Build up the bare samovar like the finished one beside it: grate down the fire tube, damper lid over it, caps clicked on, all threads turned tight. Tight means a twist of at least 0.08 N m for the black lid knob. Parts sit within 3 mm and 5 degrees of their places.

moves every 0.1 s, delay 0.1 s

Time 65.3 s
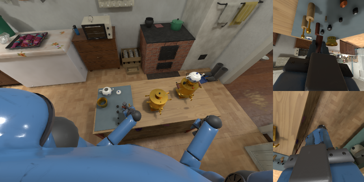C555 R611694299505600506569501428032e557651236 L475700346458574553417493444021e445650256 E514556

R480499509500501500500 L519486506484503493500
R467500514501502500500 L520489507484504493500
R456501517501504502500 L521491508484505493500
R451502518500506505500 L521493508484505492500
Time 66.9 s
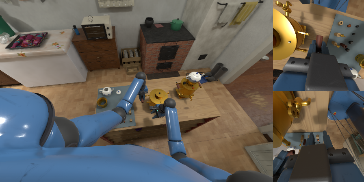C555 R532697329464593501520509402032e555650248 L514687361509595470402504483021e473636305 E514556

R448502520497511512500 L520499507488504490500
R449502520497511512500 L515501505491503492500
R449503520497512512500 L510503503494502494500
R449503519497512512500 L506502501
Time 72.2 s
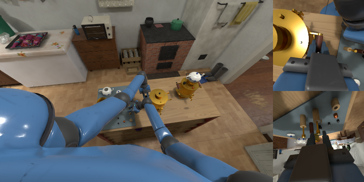C555 R483707346436577509487500401021e545644266 L524694364522585452402517487021e479621322 E514556

hold
hold
R500490499
R500479499
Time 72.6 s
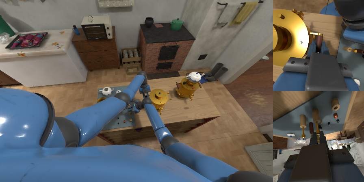C555 R483707345437577508487500401012e545644266 L524694364522585452402517487021e479621322 E514556

R500470500
R502466500
R510473498504497502500
R519485496508494504500
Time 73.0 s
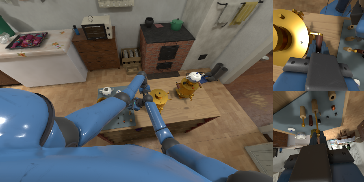C555 R484694346436576509487501401012e545645265 L524694364522585452402517487021e479621322 E514556

R524494493511492505500
R526497492514491506500
R524498490515491506500
R521498490515492505500
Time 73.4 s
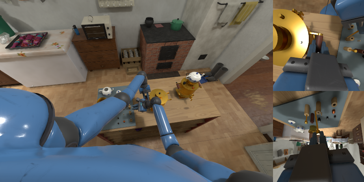C555 R494691342429569514499519402012e551648257 L524694364522585452402517487021e479621322 E514556

R519499490515493505500
R518499490515493505500
R517499490516494504500
R516498490517494503500
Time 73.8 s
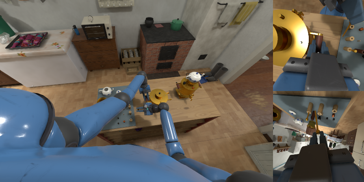C555 R503690338422559521507542409012e554650247 L524694364522585452402517487021e479621322 E514556

R514498490517495503500
R513498490517496503500
R512499490517496502500
R512498491517497501500
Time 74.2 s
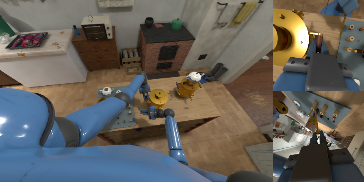C555 R509690333418549530511564424012e555651238 L524694364522585452402517487021e479621322 E514556

R511498492517498501500
R511499492518499501500
R511499492518499500500
R510499492518500499500
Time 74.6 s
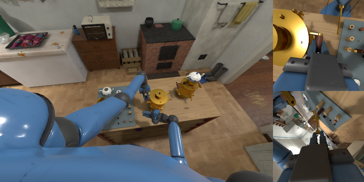C555 R514689330417540538512580441012e555651230 L524694364522585452402517487021e479621322 E514556

R510499493517501498500
R510499493517502498500
R510500495518502497500
R510502495517503496500
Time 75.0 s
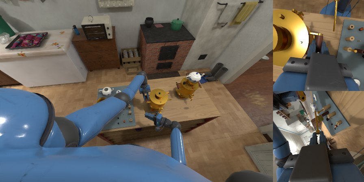C555 R519689327419529550514594468012e553650222 L524694364522585452402517487021e479621322 E514556

R510502496516504496500
R510503498516504495500
R510505501516505494500
R509506503514505494500
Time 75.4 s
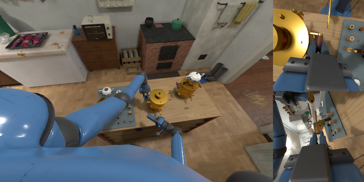C555 R524690326424521561520598491012e551649217 L524694364522585452402517487021e479621322 E514556

R506505508510504495500
R503504511506503497500
R501502509
R500501503501500499500
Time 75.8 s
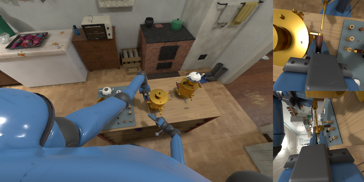C555 R526692329428517568525597503012e552649218 L524694364522585452402517487021e479621322 E514556

hold
hold
R500499500
hold
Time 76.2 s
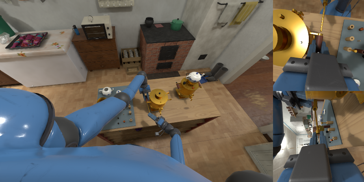C555 R526692330428517568526596503012e552649219 L524694364522585452402517487021e479621322 E514556

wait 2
R500500501500501500500
R500500503
R499500505501501501500
R499500508
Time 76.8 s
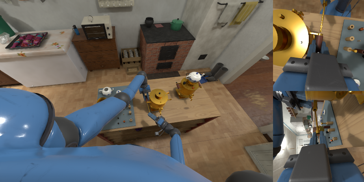C555 R526692330429517568526596503012e552649219 L524694364522585452402517487021e479621322 E514556

R499500509500500500500
R499500509
hold
R500499501
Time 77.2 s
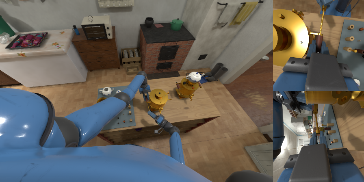C555 R525693334429516569526597504012e553650222 L524694364522585452402517487021e479621322 E514556

hold
hold
R500500501
R499500504
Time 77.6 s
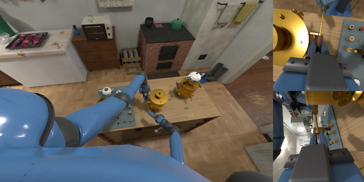C555 R526692334429516569526597504013e553650223 L524694364522585452402517487021e479621323 E514556

R499500508
R498500512
R497499517
R497499522
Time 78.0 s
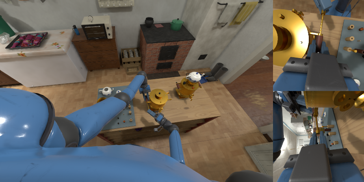C555 R525693338429516569526597504013e554650226 L524694364522585452402517487021e479621322 E514556

R497500525
R497500525
R498499520
R499499514
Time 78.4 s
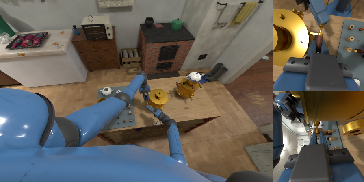C555 R524692348429516568525597504013e556651236 L524694364522585452402517487021e479621322 E514556

R500499507
hold
R501499500
hold
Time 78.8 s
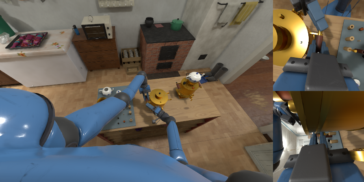C555 R523692352429516568526597503013e556651239 L524694364522585452402517487021e479621322 E514556

L500500500500500500510
L500500500500500500506
hold
hold
hold
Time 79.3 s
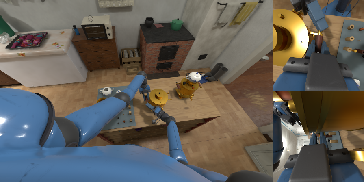C555 R523692352429517568526597503013e556651239 L524694364522585452402517487027e479621322 E514556

hold
L500498501
L497488506
L495479511
L494481510501500505500
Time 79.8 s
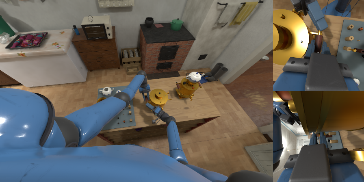C555 R523692352429517568526597503013e556651239 L523692365522585452402517487027e479621323 E514556

L494487504503499511500
L491492499506499514500
L486497495508499515500
L483502490511498514500
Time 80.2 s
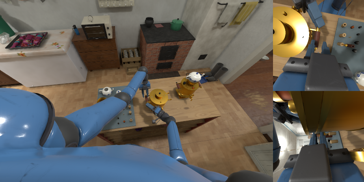C555 R523692352429516568526597503013e556651239 L520685368511590457401505486027e480622321 E514556

L482505486514497511500
L481508482516496508500
L480509479516495507500
L478509474515493507500
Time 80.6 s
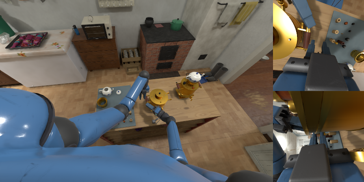C555 R523692352429516568526597503013e556651239 L512687362496597476402491481027e476635306 E514556

L476509471515492507500
L474509468514491507500
L472509467512490508500
L473509468511489510500
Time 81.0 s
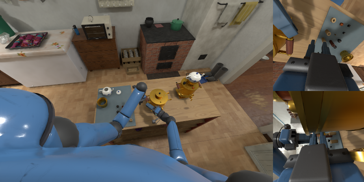C555 R523692352429517568526597503013e556651239 L503691351489599496406488469027e466647284 E514556

L473509469510489510500
L474510472509489511500
L474512474509488511500
L476513477509488512500
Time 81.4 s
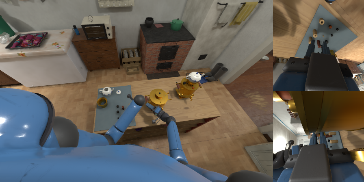C555 R523692352429517568526597503013e556651239 L489695336472595511416481449027e456650268 E514556

L478513479508489512500
L480514483509490512500
L481515485509490513500
L482515487509491513500
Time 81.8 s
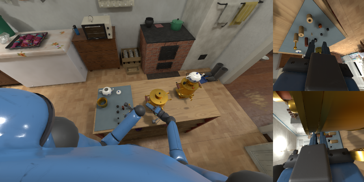C555 R523692352429516568526597503013e556651239 L479701327453587517430476432027e450651260 E514556

L484515489510492512500
L486516491511493512500
L487516492512493513500
L488516494513494512500
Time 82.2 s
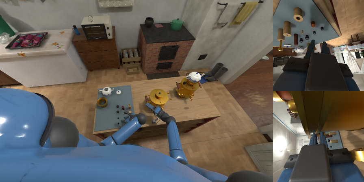C555 R523692352429516568526597503013e556651239 L471708322435573523445475420027e448651259 E514556

L490516495513496512500
L491517496513497512500
L492517497514497511500
L493517498515497509500
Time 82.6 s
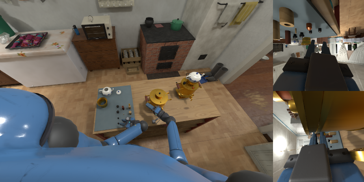C555 R523692352429516568526597503013e556651239 L466716320421553530455483412027e452651262 E514556

L494517499515497507500
L495514499511497505500
L497509500507498503500
L498505500
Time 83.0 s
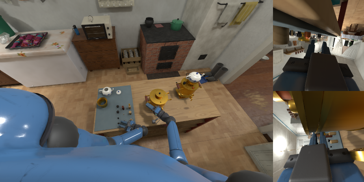C555 R523692352429516568526597504013e556651239 L463723319414536536460497408027e461650267 E514556

L499502500501499500500
hold
hold
hold
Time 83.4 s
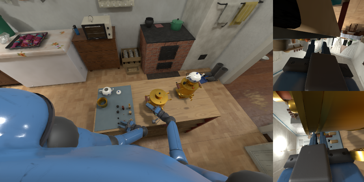C555 R523692352429516568526597503013e556651239 L463724320413534536461500408027e464650269 E514556

hold
hold
hold
L501499500
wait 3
L494503502
L487506505
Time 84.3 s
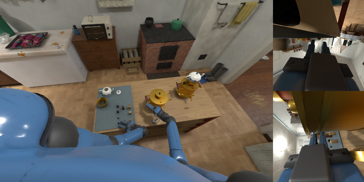C555 R523692352429516568526597503013e556651239 L463724320413534536461500408027e464650269 E514556

L485506506
L488505505501500500473
L493503503
L497501501
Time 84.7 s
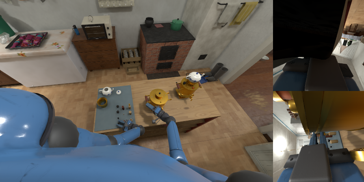C555 R523692352429516568526597503013e556651239 L457727322413534536462500408027e462650269 E514556

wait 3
L500500500
hold
hold
L501490501499500499500
L503481503498501498500
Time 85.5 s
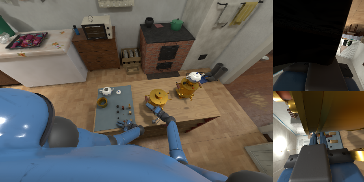C555 R523692352429516568526597503013e556651239 L456727322413534536461500408013e462650269 E514556

L509481511496504494500
L515483519493507490500
L519484523491509488500
L520484524490509488500
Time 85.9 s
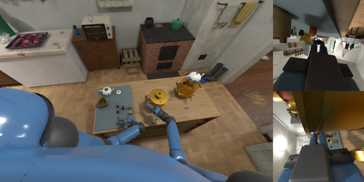C555 R523692352429516568526597503013e556651239 L460720327419545538456498410013e454651264 E514556

L521484523490509488500
L521485522490509488500
L521486522490509488500
L522487523490509488500
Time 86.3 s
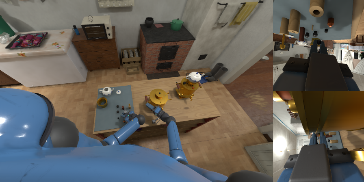C555 R523692352429516568526597503013e556651239 L469713337435565539444494418013e452651262 E514556

L522489523490510488500
L522489524490511489500
L522489524491511489500
L523490523492511488500
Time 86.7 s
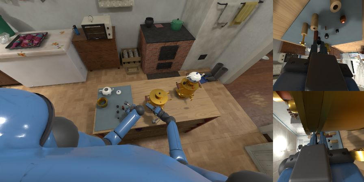C555 R523692352429516568526597503013e556651239 L479708347454581536431493428013e455651266 E514556

L523492523492511488500
L522492524492511488500
L521492523491512488500
L521493522491512488500
